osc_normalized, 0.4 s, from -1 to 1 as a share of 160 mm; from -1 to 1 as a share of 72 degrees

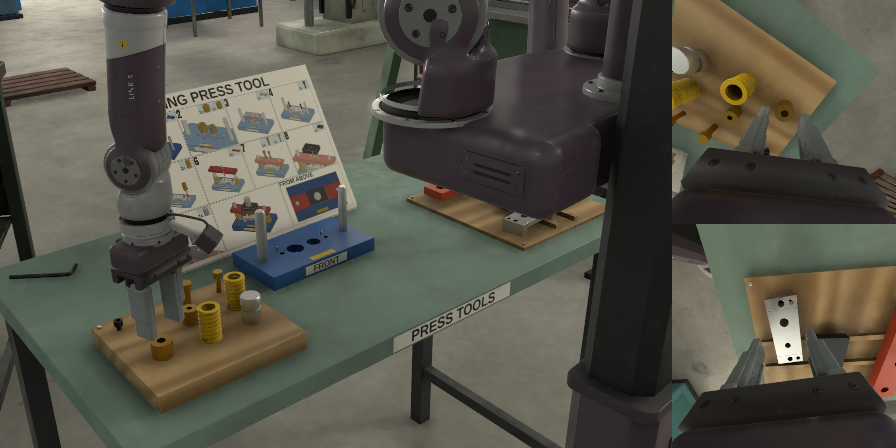R 257 -339 43, 0 1 -100, 100 4 0, 58. L 342 392 56, -1 0 -100, -28 96 0, 42. Base. Camera -466 813 594, 67 -61 -42, -68 -73 -2

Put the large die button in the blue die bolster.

[-0.014, -0.017, -0.021, -0.001, 0.000, -0.016, -0.23, 0.000, 0.000, 0.000, 0.000, 0.000, 0.000, 0.11, 0.000, 0.000, 0.000]
